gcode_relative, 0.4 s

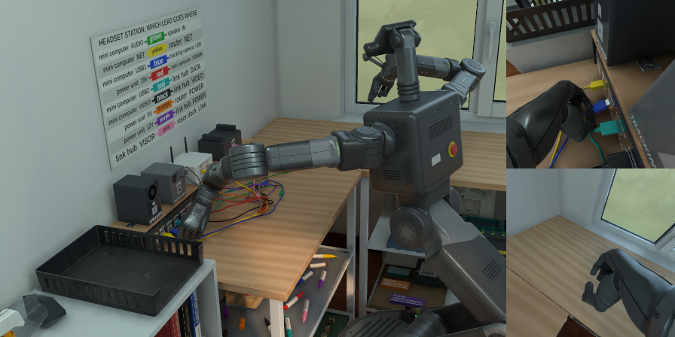R 397 -336 267, 35 21 -91, 52 -85 0, 6, tips 18 32 107, 18 63 107, 7 44 74, -10 40 66, -21 39 59. L 535 513 6, 45 11 -89, 46 -88 13, 0, tips 16 -39 107, 19 -52 109, 7 -45 63, -10 -43 56, -22 -42 51. Base. Camera -786 1531 907, 65 -66 -38, -73 -68 -6

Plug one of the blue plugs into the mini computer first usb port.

T1 G91 G1 X0.0 Y0.0 Z0.0 A0.0 B0.0 C0.0 S6.2
T2 G91 G1 X-0.1 Y0.0 Z1.7
